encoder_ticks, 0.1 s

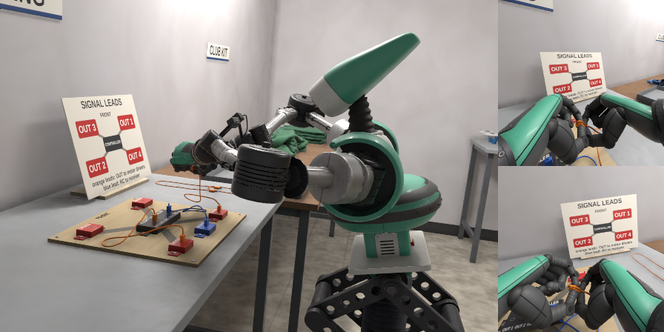R joints 127 38 -106 128 -139 68 -35, 534 22 122, 38 60 -70, 89 -43 12, 0, tips 17 37 107, 19 50 107, 7 45 64, -10 43 57, -22 41 52. L joints 118 62 -100 125 60 -27 83, 528 24 138, 11 -69 -72, -93 18 -32, 0, tips 17 -37 106, 19 -55 109, 7 -44 67, -10 -40 60, -21 -40 55. Torso joints 159. Base. Camera 46 1324 419, 24 -95 -19, -96 -26 8
3493,2479,840,3499,465,2820,1651,0,17,37,107,19,50,107,7,45,64,-10,43,57,-22,41,52,3386,2753,914,3472,2725,1742,2995,0,17,-37,106,19,-55,109,7,-44,67,-10,-40,60,-21,-40,55,159,0,0,2048

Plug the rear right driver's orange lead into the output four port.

3493,2480,841,3498,466,2819,1650,1,19,46,102,21,43,103,7,45,64,-10,43,56,-21,41,51,3386,2753,914,3473,2725,1741,2995,0,21,-57,92,23,-33,91,7,-44,66,-10,-40,58,-21,-40,53,159,0,0,2048
